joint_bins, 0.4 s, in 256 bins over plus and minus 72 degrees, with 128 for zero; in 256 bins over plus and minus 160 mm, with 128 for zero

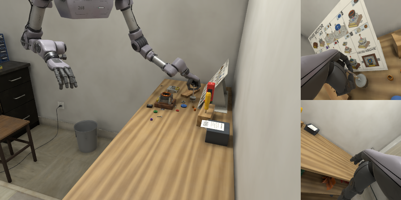R joints -40 8 138 0 -40 0, 322 -291 287, 35 -8 -93, 93 13 34, 96, tips 15 -12 123, 26 105 124, 5 106 125, -16 106 122, -40 102 103. L joints 2 21 64 -22 -46 75, 433 548 91, 5 8 -100, -51 -86 -9, 0, tips 15 -36 108, 21 -53 109, 5 -44 72, -11 -40 64, -27 -38 58. Torso joints 698. Base. Camera 1273 -666 658, -66 63 -41, 68 73 3

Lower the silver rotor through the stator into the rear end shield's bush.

128 128 128 128 128 128 255 128 128 128 128 128 128 128 128 128 128 128 128 128 128 128 127 129 131 130 126 127 1 128 126 127 128 129 128 128 128 126 128 128 125 128 128 126 128 128 128 128
